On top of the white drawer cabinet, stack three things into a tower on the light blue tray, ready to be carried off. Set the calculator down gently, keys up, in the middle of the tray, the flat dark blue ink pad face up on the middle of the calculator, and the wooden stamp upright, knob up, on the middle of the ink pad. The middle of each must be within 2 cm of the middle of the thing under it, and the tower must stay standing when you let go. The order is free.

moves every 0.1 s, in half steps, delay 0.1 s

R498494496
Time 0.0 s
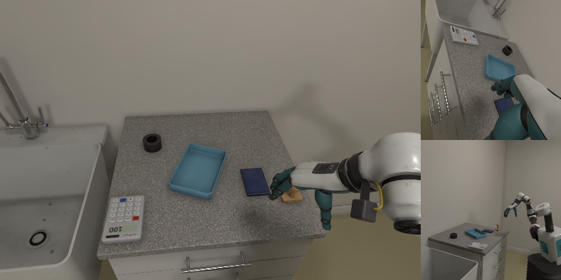C540 R550614332500600500421500561096t515488623i521606624m504606625r487607622l472604602e627619301

Rm500498500
Ri498500500m500481499r500489501l500498501
Ri496500500m500456485r500458494l502476507
Ri495500500m502445462r502437467l506446496
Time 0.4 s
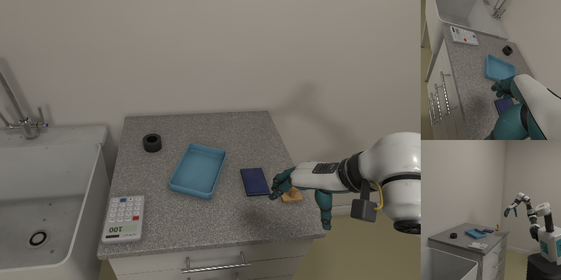C540 R550614332500600500421500561092t515488623i519605624m504584623r487590622l472597606e627619301

Rm502459456r503450448l507439468
Ri498500500m502483469r502477457l505462455
Rl501489465
Rm500499494l500500486
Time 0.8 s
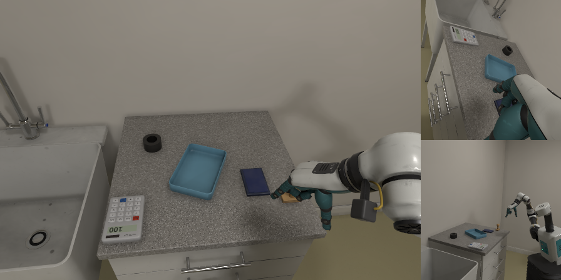C540 R550614332500600500421500561072t515488623i516605624m506544579r490539571l479538566e627619301

Rt500498500i502501500m500500496r500501496l501500496
Rt499493497i506508497l501500499
hold
hold
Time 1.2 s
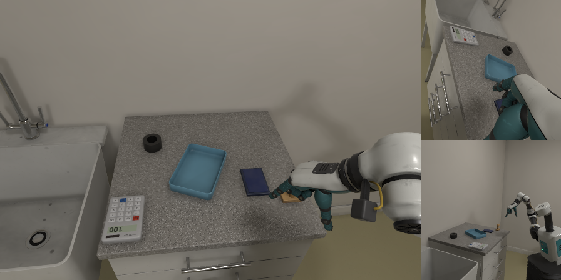C540 R550614332500600500421500561079t515482621i520609623m506544575r490540568l479538562e627619301

hold
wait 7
R498494496
R499490494
R497490494
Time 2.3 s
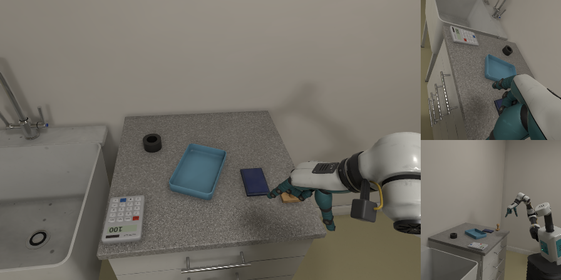C540 R550614332500600500421500561082t514481620i521611622m506544575r490540567l479538562e628618300

hold
hold
hold
hold
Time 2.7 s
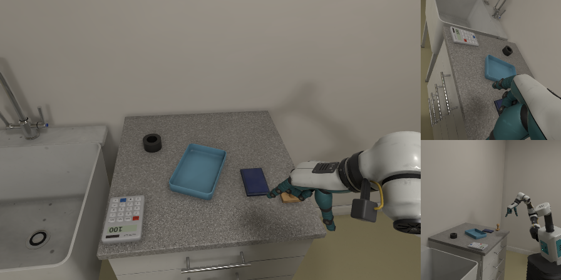C540 R550613331500600500421500561082t514481620i521611622m506544575r490540567l479538562e628617298

R498494498
R494490501502502504500
R489486507503504506500
R482480514503506510500
R478474520504510515500
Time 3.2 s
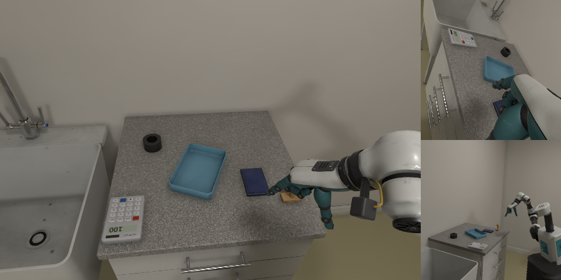C540 R549612333497600501422497563082t514481620i521611622m506544575r490540567l479538562e628616298

R473468527506512521500
R468462533505512523500
R463456540507512527500
R461448544509514529500
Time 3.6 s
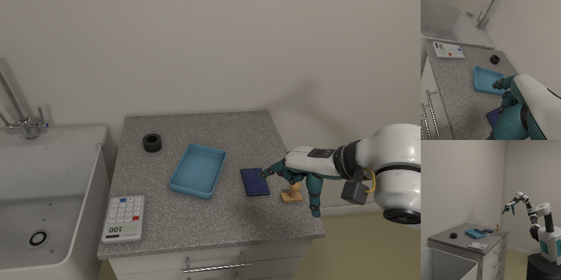C540 R542606340483598505429484568082t514481620i521611622m506544575r490540567l479538562e626613299

R460442550510514533500
R460434554512514536500
R457430555514514540500
R459424558515514540500
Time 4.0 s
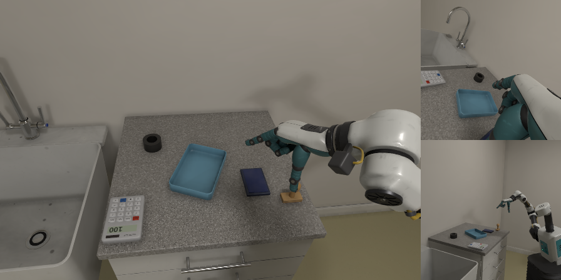C540 R533594352461591515442464573082t514481620i521612622m506544575r490540567l479538562e624610301

R459418556517510542500
R462412554519508542500
R462410550521504543500
R465408544523502543500
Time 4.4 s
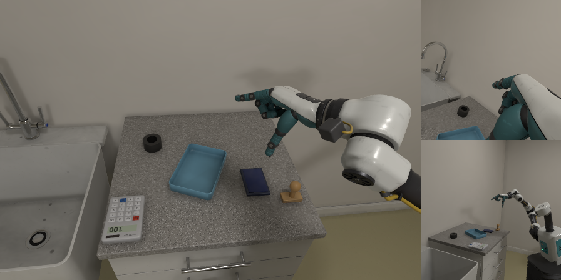C540 R524578364439574528461441571082t514481620i521612622m506544575r490540567l479538562e620606303

R468408537523498541500
R469408529526492539500
R470412517528488535500
R469420506529484531500
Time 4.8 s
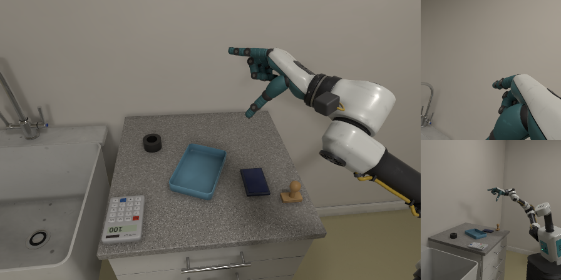C540 R517559372421550536477422558082t514481620i521612622m506544575r490540567l479538562e616602307

R470430497529480526500
R467440486530478520500
R466454478528474515500
R463472470525470507500
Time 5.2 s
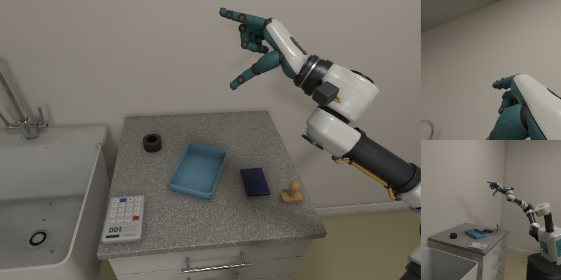C540 R509545371410529532484409538082t514481620i521612622m506544575r490540567l479538562e611599311

R464492466524466499500
R462506461521466492500
R462526463518466486500
R462540463514468480500
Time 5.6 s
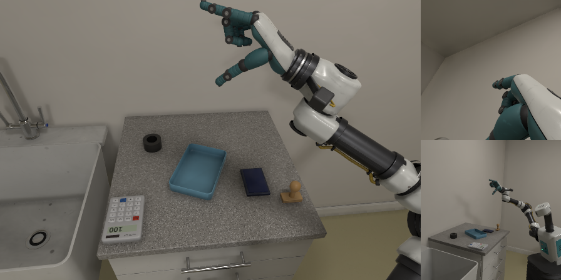C540 R501545365405528515475405519082t514481620i521612622m506544575r490540567l479538562e606598314

R466554466511468475500
R471562469507470471500
R479568475504474466500
R484572480502476464500
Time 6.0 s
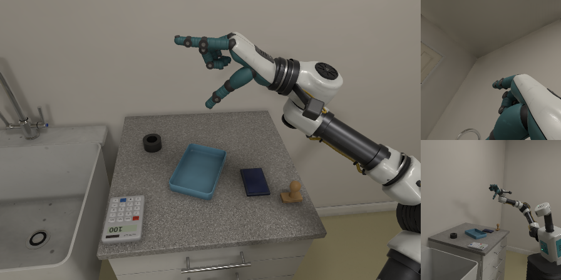C540 R495557358411545498455411505082t514481620i521612622m506544575r490540567l479538562e602597317

R490572483498480464500
R495570487498484466500
R499564490498486468500
R503558492496488469500
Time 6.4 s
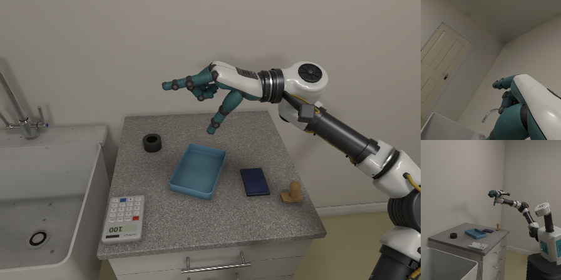C540 R494574355426565486434425498082t514481620i521612622m506544575r490540567l479538562e599596320

R505550493495490473500
R505542494497494477500
R506532497498496482500
R504522496500496486500
